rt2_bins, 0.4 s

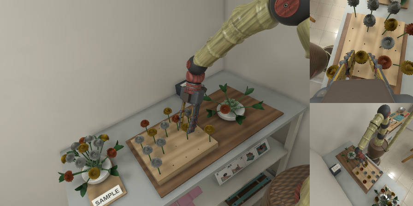R 468 301 129, -22 36 -91, 85 53 0, 43. Base. Camera -161 455 761, 81 -5 -59, -21 -96 -20

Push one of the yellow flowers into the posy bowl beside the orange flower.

0 128 128 142 128 128 128 188 128 128 128
